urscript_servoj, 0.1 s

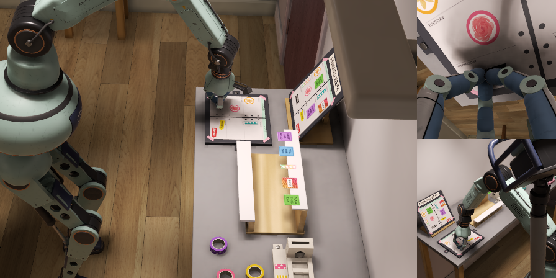R joints -1 42 99 25 35 125, 495 68 26, -2 25 -97, -82 -56 -13, 1, tips 0 -9 146, 7 4 145, -8 3 146. Torso joints 283. Base. Camera 421 -1556 1467, 2 71 -70, 100 0 4
servoj([-0.0110, 0.7344, 1.7250, 0.4398, 0.6163, 2.1755])
rq_move(253)
set_thumb([0.000, -0.009, 0.146])
set_index([0.007, 0.004, 0.145])
set_middle([-0.008, 0.003, 0.146])
set_torso([0.283])
set_base([0.000, 0.000, 0.0000])

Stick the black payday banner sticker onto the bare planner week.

servoj([-0.0083, 0.7448, 1.7240, 0.4631, 0.6159, 2.1342])
rq_move(236)
set_thumb([0.000, -0.013, 0.146])
set_index([0.012, 0.007, 0.147])
set_middle([-0.012, 0.007, 0.146])
set_base([0.000, 0.000, 0.0002])
